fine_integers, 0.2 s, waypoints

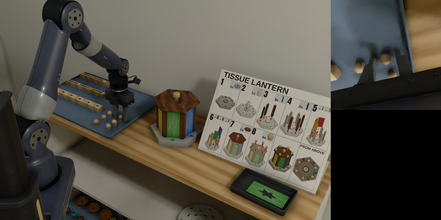R 414 -251 22, 0 -1 -100, -59 -80 0, 38. Base. Camera -862 -384 842, 85 -3 -53, -3 -100 1
41368,-25119,2178,29802,-9822,89,3755,0,0,0

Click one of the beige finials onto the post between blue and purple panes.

41293,-25071,2117,29802,-9824,93,0,-1,-1,0
